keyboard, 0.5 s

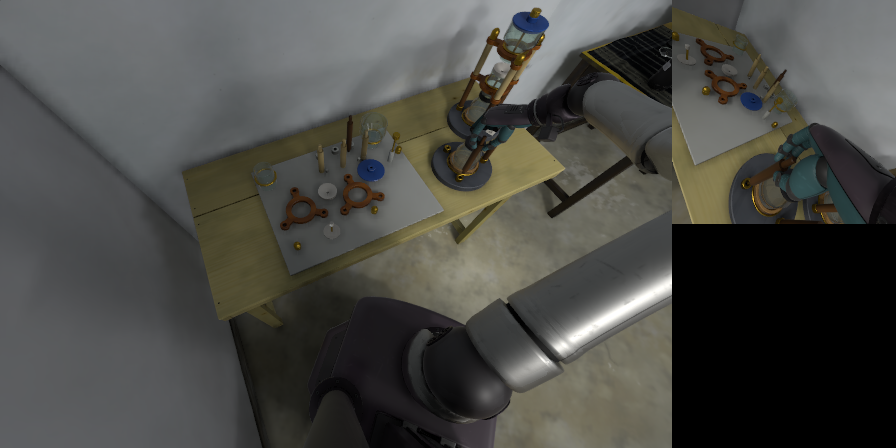R 389 570 524, -3 100 3, -81 -4 58, 9, tips 14 36 124, 24 60 125, 5 59 125, -10 43 56, -22 41 51. Camera 749, 0 89 45, 100 0 0

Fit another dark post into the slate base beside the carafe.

> f4 s1 x9
